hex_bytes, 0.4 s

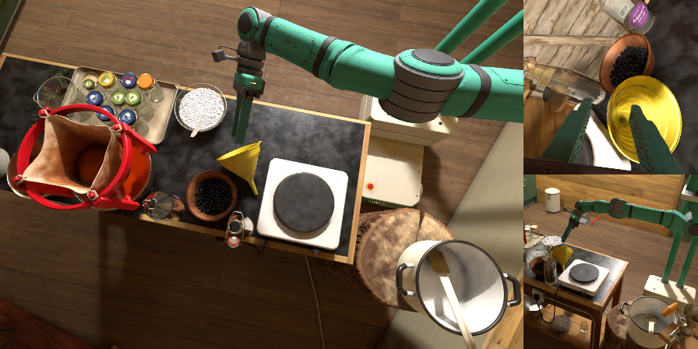R -69 694 253, -20 56 -80, -26 76 60, 50. Camera 1660, 0 98 20, 100 0 0

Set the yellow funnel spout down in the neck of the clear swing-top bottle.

7797E59FE8037EF816B01
